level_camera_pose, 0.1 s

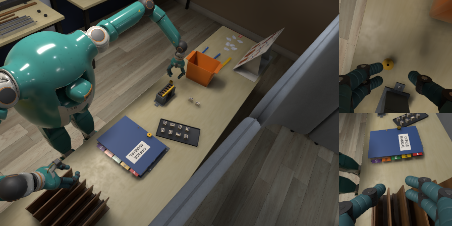R -243 883 366, 40 73 55, 78 4 -63, 29, tips 0 -24 145, 12 23 146, -12 23 146. L 201 1078 1164, 1 100 0, 95 -1 -31, 38, tips 0 28 145, 12 -27 146, -12 -27 147. Base. Camera 1152, 12 78 61, 99 -15 0
R439721341540573555578504437029t500500500i500500500m500500500 L550769541501600500595499469038t500500500i500500500m500500500 B500500500

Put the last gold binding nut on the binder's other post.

L547777541501600500595499469031t500495499i500504499m500504499
